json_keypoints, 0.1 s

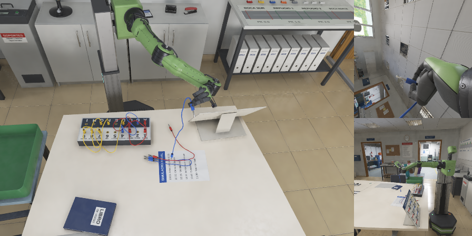R 131 -847 601, -95 -30 -9, 11 -58 81, 0, tips 17 36 106, 19 58 108, 6 45 63, -10 43 56. Base. Camera -199 -1463 1358, 26 58 -77, 94 -32 8
{"arm": {"points": [244.6, -811.4, 611.8, 129.6, -841.6, 592.7, 131.8, -853.3, 609.0], "thumb": [16.7, 36.2, 105.8], "index": [19.0, 58.2, 108.1], "middle": [6.0, 44.6, 63.1], "ring": [-10.0, 43.4, 55.8]}, "base": [0.0, 0.0, 0.000]}

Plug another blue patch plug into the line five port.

{"arm": {"points": [244.5, -811.1, 611.9, 129.6, -841.5, 592.9, 131.7, -853.1, 609.1], "thumb": [17.6, 55.1, 93.7], "index": [22.5, 38.7, 93.9], "middle": [6.0, 44.6, 63.0], "ring": [-10.0, 43.6, 56.4]}, "base": [0.1, 0.0, 0.000]}
